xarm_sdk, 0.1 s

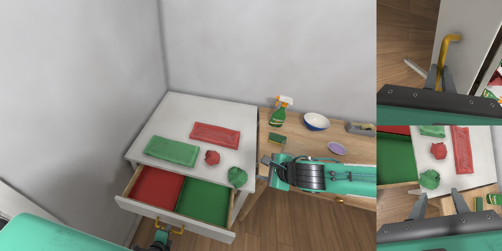R 565 -145 998, 50 38 -78, 84 -1 54, 50. L 350 180 674, 75 -1 -66, 66 0 75, 12. Base. Head 16 44. Camera 135 21 1586, 69 20 -70, 28 -96 0
right.set_servo_cartesian([565.4, -144.6, 997.8, 145.5, -18.7, 101.9])
right.set_gripper_position(386)
left.set_servo_cartesian([350.0, 179.5, 674.5, 131.1, 0.6, 89.6])
left.set_gripper_position(91)
base.move(0.0, 0.0, 0.0)
head.move(16.0, 44.0)

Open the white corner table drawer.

right.set_servo_cartesian([564.7, -144.6, 998.4, 145.4, -18.7, 101.9])
left.set_servo_cartesian([335.6, 179.7, 674.1, 131.8, 0.7, 89.7])
left.set_gripper_position(0)
base.move(0.2, 0.0, 0.0)
head.move(16.1, 44.0)
